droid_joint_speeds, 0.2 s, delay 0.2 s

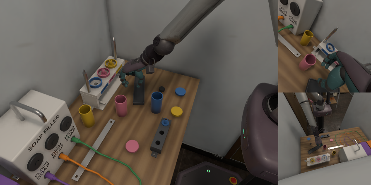R joints 43 53 31 105 19 -5 -59, 568 -93 151, 0 0 -100, 98 18 0, 37, tips 15 21 124, 24 72 125, 6 73 125, -10 40 66, -21 39 59. Torso joints 820. Base. Camera 309 440 735, 27 -63 -73, -92 -39 0

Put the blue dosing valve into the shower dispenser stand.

[0.39, 0.11, 0.21, 0.70, -0.28, -0.60, 0.01, 0.62, 0.000, 0.000, 0.000, 0.000, 0.000, 0.000, 0.000, 0.000, 0.000, 0.000, 0.000, 0.000, 0.000, 0.000, 0.000, 0.000, 0.000, 0.000, 0.00]
